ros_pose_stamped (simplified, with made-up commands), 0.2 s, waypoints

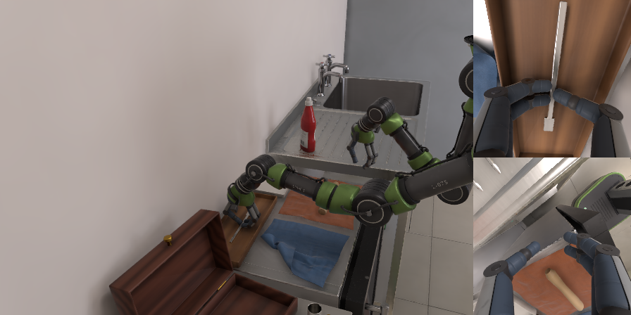R 402 -357 75, -3 1 -100, -80 60 3, 36, tips 0 -27 145, 12 26 147, -12 26 147. L 759 34 8, 0 0 -100, 99 -10 0, 2, tips 0 10 128, 12 -9 130, -12 -9 131. Base. Camera 413 1146 856, 27 -85 -46, -96 -28 -5
right_pose: {position: {x: 0.4022, y: -0.3568, z: 0.0754}, orientation: {x: 0.445, y: -0.895, z: -0.010, w: 0.013}}
right_gripper: {position: 0.0356}
right_thumb: {thumb_x: 0.0000, thumb_y: -0.0270, thumb_z: 0.1452}
right_index: {index_x: 0.0115, index_y: 0.0257, index_z: 0.1468}
right_middle: {middle_x: -0.0115, middle_y: 0.0257, middle_z: 0.1466}
left_pose: {position: {x: 0.7595, y: 0.0343, z: 0.0076}, orientation: {x: 0.743, y: 0.669, z: -0.001, w: 0.000}}
left_gripper: {position: 0.0015}
left_thumb: {thumb_x: 0.0000, thumb_y: 0.0097, thumb_z: 0.1282}
left_index: {index_x: 0.0115, index_y: -0.0088, index_z: 0.1304}
left_middle: {middle_x: -0.0115, middle_y: -0.0090, middle_z: 0.1309}
base: {forward: 0.0000, left: 0.0000, turn_left: 0.000}

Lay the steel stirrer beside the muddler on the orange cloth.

right_pose: {position: {x: 0.4019, y: -0.3565, z: 0.0754}, orientation: {x: 0.445, y: -0.895, z: -0.010, w: 0.013}}
right_gripper: {position: 0.0355}
right_thumb: {thumb_x: 0.0000, thumb_y: -0.0270, thumb_z: 0.1451}
right_index: {index_x: 0.0115, index_y: 0.0253, index_z: 0.1468}
right_middle: {middle_x: -0.0115, middle_y: 0.0253, middle_z: 0.1465}
left_pose: {position: {x: 0.7601, y: 0.0345, z: 0.0331}, orientation: {x: 0.740, y: 0.672, z: -0.001, w: -0.001}}
left_gripper: {position: 0.0005}
left_thumb: {thumb_x: 0.0000, thumb_y: 0.0074, thumb_z: 0.1270}
left_index: {index_x: 0.0115, index_y: -0.0067, index_z: 0.1294}
left_middle: {middle_x: -0.0115, middle_y: -0.0049, middle_z: 0.1285}
base: {forward: 0.0000, left: -0.0001, turn_left: 0.000}
